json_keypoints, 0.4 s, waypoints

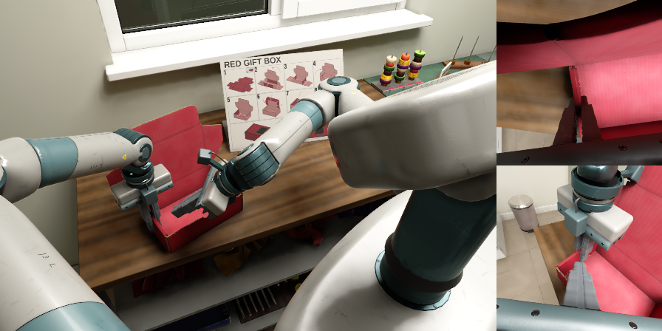R 546 -19 116, 59 43 -69, 58 -81 -1, 0. L 614 24 39, 0 0 -100, -9 -100 0, 8. Base. Camera 35 236 751, 54 -51 -67, -69 -72 0
{"right": {"points": [476.0, -70.0, 198.9, 540.5, -10.4, 116.5, 552.2, -26.6, 116.3]}, "left": {"points": [613.6, 24.4, 158.9, 612.4, 10.1, 39.0, 615.0, 37.9, 38.9]}, "base": [0.0, 0.0, 0.000]}

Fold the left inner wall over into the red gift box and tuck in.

{"right": {"points": [481.4, -34.1, 157.9, 546.9, 29.0, 79.0, 559.1, 13.2, 78.9]}, "left": {"points": [614.4, 24.7, 156.1, 613.2, 12.5, 36.1, 615.5, 37.4, 36.1]}}
